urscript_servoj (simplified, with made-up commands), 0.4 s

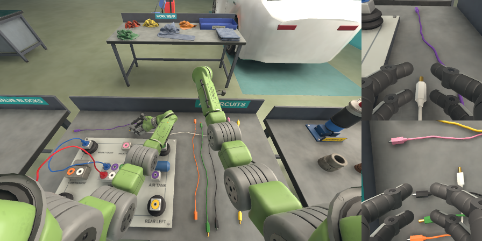R joints -12 45 25 37 35 -145 -113, 655 -172 135, -3 -37 -93, -100 9 0, 19, tips 18 -18 147, 18 18 147, -18 18 146, -18 -18 147. L joints -13 19 42 16 -25 -117 -125, 584 313 46, 3 91 -41, 100 -3 0, 19, tips 18 18 147, 18 -18 147, -18 -18 147, -18 18 147. Torso joints 656. Base. Camera 111 3 717, 63 2 -78, 3 -100 0
right: servoj([-0.2017, 0.7863, 0.4285, 0.6461, 0.6185, -2.5347, -1.9711])
right: rq_move(216)
right: set_thumb([0.018, -0.018, 0.147])
right: set_index([0.018, 0.018, 0.147])
right: set_middle([-0.018, 0.018, 0.146])
right: set_ring([-0.018, -0.018, 0.147])
left: servoj([-0.2264, 0.3251, 0.7376, 0.2869, -0.4378, -2.0350, -2.1763])
left: rq_move(216)
left: set_thumb([0.018, 0.018, 0.147])
left: set_index([0.018, -0.018, 0.147])
left: set_middle([-0.018, -0.018, 0.147])
left: set_ring([-0.018, 0.018, 0.147])
set_torso([0.656])
set_base([0.000, 0.000, 0.0000])

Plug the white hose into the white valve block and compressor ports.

right: servoj([-0.2016, 0.7864, 0.4421, 0.6370, 0.6252, -2.5440, -1.9657])
right: rq_move(215)
right: set_thumb([0.018, -0.018, 0.146])
right: set_middle([-0.018, 0.018, 0.147])
left: servoj([-0.2319, 0.3580, 0.6654, 0.2731, -0.4713, -2.0003, -2.1460])
left: rq_move(217)
set_torso([0.652])
